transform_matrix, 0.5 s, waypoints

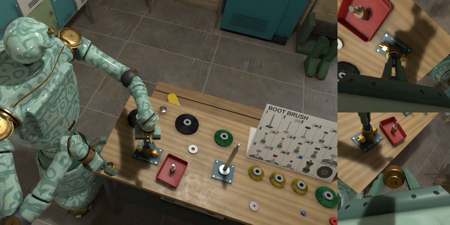R 436 -154 956, 57 14 -81, 74 -51 43, 52. L 523 40 895, -1 1 -100, -94 -35 1, 10. Base. Camera 741 -520 1994, -13 56 -82, 95 31 6
right matrix: 0.349 0.744 0.569 0.436 0.850 -0.507 0.141 -0.154 0.394 0.435 -0.810 0.956; gripper: 0.052
left matrix: 0.348 -0.937 -0.010 0.523 -0.937 -0.348 0.013 0.040 -0.016 0.005 -1.000 0.895; gripper: 0.010
base: 0.000 0.000 0.000

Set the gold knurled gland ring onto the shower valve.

right matrix: 0.349 0.744 0.569 0.436 0.850 -0.507 0.141 -0.155 0.394 0.435 -0.810 0.956; gripper: 0.042
left matrix: 0.367 -0.930 0.002 0.523 -0.930 -0.367 0.006 0.043 -0.005 -0.004 -1.000 0.903; gripper: 0.072
